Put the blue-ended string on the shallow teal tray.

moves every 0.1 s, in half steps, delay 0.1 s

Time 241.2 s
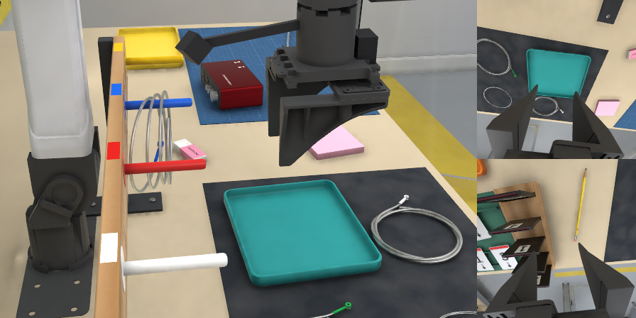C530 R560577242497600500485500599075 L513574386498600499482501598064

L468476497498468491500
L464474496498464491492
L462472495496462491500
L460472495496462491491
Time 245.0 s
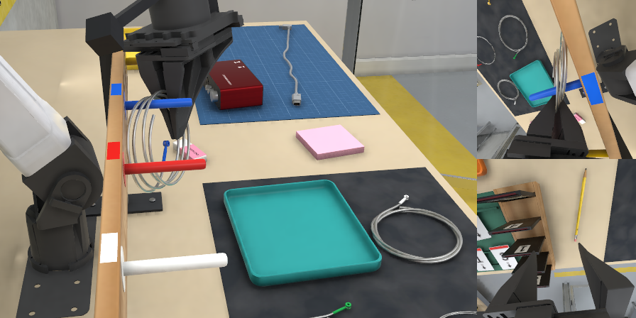C530 R560577242497600500485500599075 L488566375510599490410513541001

L510492500
L522484501499502496500
L542476503500504492500
L560472506499504487500
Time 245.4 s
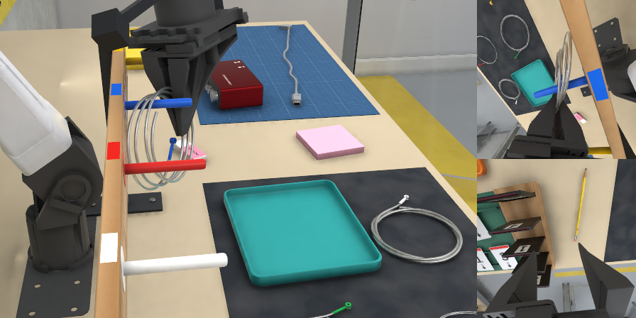C530 R560577242497600500485500599075 L490565375511599490410514541001

L582478508496508483500
L595490514495510476500
L598504518496512470500
L587516522497514469500
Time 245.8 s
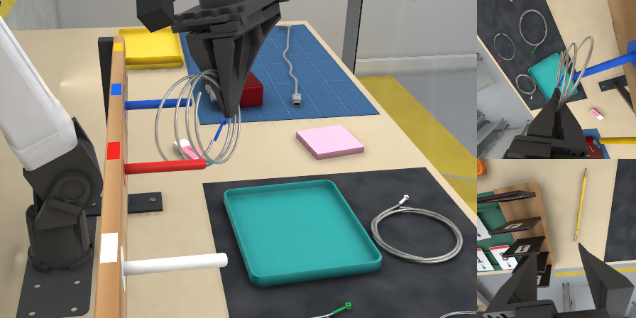C530 R560577242497600500485500599075 L506562377522597487415526546001

L571528532495516466500
L555540539496518464500
L546548541494518464500
L542552540494518464500
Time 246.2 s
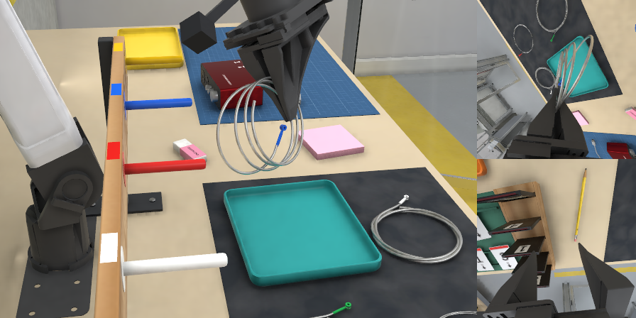C530 R560577242497600500485500599075 L519567384542589482428544553001

L542552542494518464500
L540546540496516464500
L532536532496514470500
L520526519496510481500
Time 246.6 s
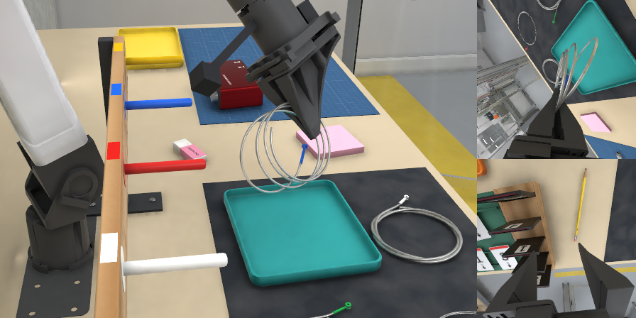C530 R560577242497600500485500599075 L527576392559577475446560559001

L510514510
L505506503499502496500
hold
hold
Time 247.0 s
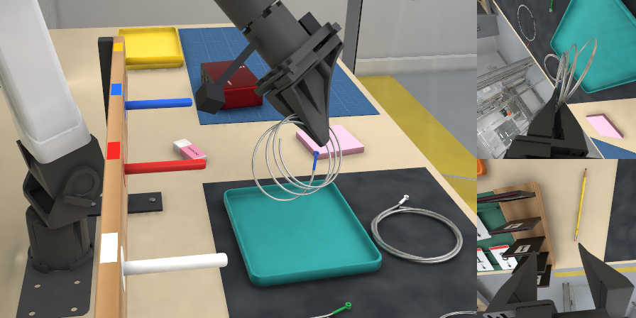C530 R560577242497600500485500599075 L529579394562573473451564560001

hold
hold
L500512498
L502526498
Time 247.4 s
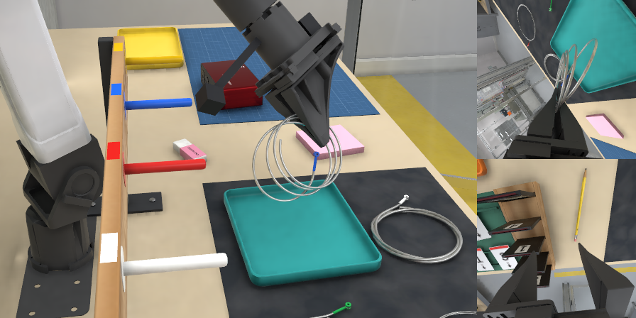C530 R560577242497600500485500599075 L529579394562573473451564560001

L502544500
L502556500
L498560500
L494558507
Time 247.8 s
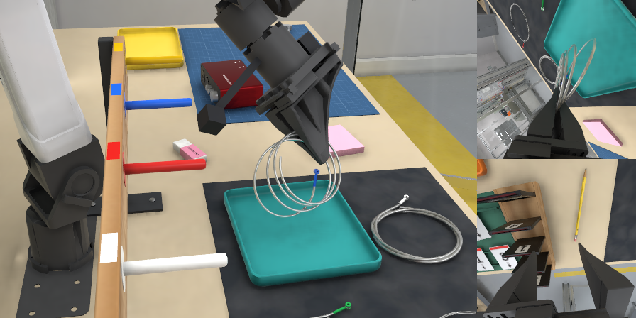C530 R560577242497600500485500599075 L529588394562573473451564560001

L494550509
L491544510
L492536508
L493528505
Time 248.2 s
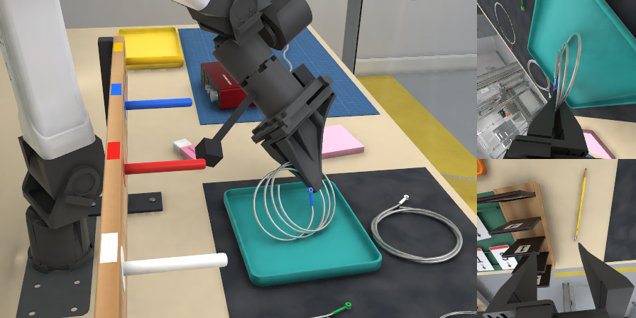C530 R560577242497600500485500599075 L528596395563573473452564560001

L495520503
hold
hold
hold
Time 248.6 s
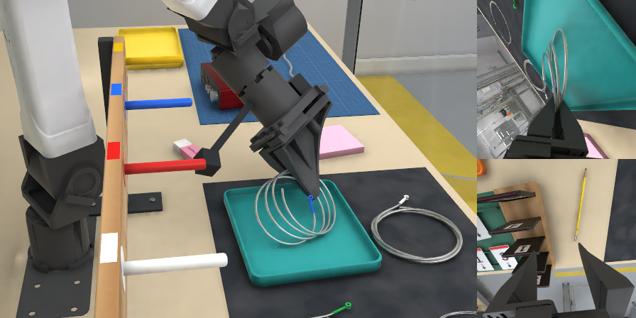C530 R560577242497600500485500599075 L528599396563572472452565559001

L493510503507500506510
L493508505512500511514
L490506508523498517500
L492498508530500519511
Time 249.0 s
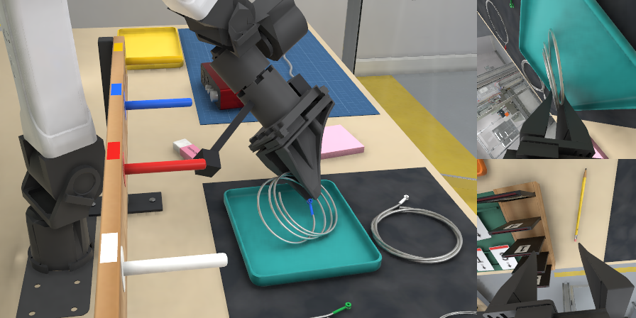C530 R560577242497600500485500599075 L527599396561575474450562561015

L495492511537500519500
L499488512537498519512
L497486512533496518500
L495478511529498519517
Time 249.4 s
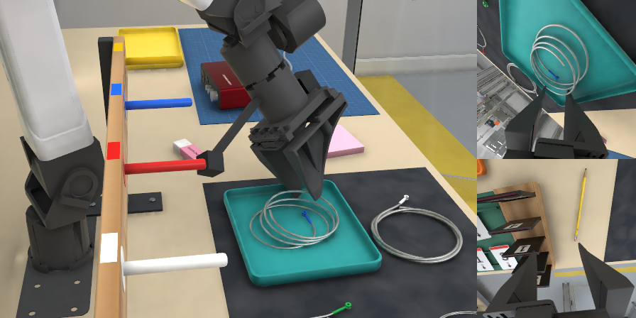C530 R560577242497600500485500599075 L525599398549587494442538572038

L497456512519498517500
L504432511507500514514
L508412510499502514500
L513404505494506517506
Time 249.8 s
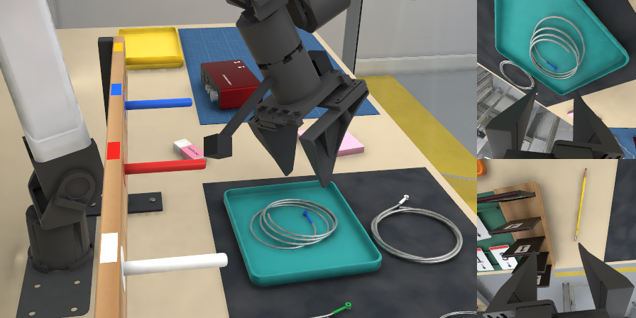C530 R560577243497600500485500599075 L525592400540592503439525575069

L511418505492504519500
L508442502494504515500
L502470498496502509500
hold
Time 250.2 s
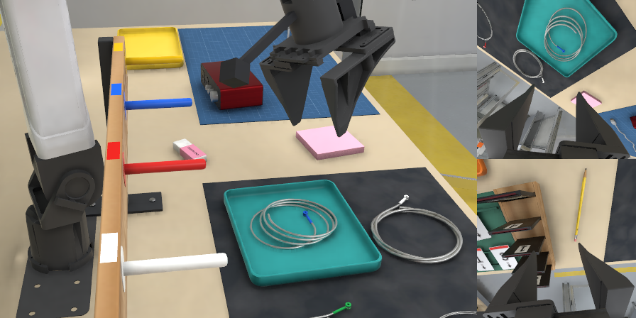C530 R560577242497600500485500599075 L527577401531595498438521576075

hold
hold
hold
hold
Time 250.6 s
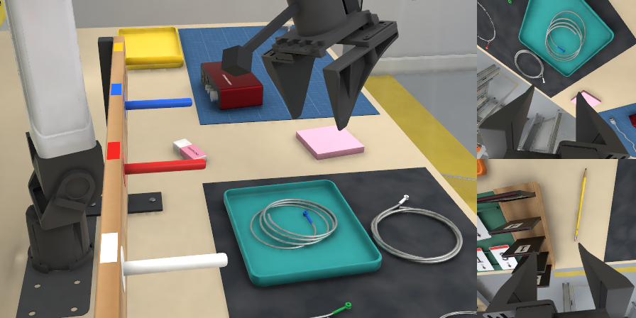C530 R560577242497600500485500599075 L527576401529596497438521576075

hold
hold
hold
hold
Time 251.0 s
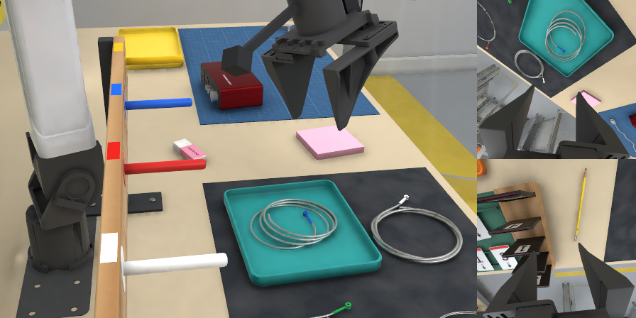C530 R560577242497600500485500599075 L527576401529596497438521576075

hold
hold
hold
hold
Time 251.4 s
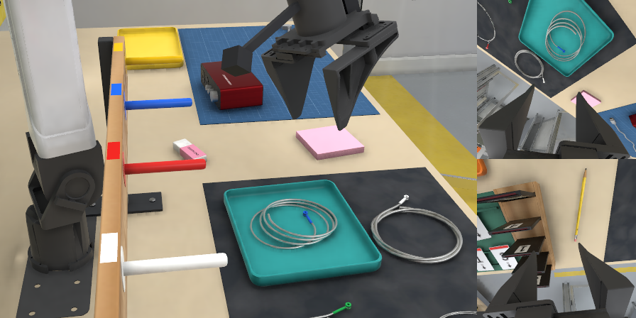C530 R560577242497600500485500599075 L527576401529596497438521576075

hold
hold
hold
hold
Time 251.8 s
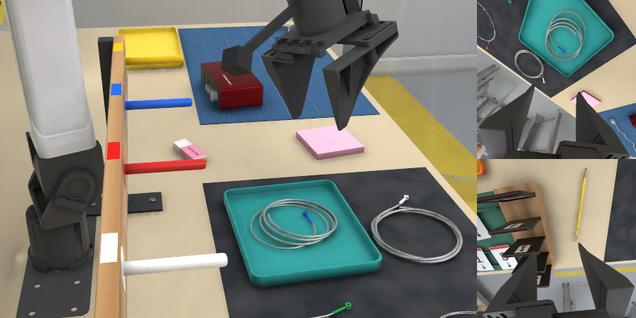C530 R560577242497600500485500599075 L527576401529596497438521576075

done
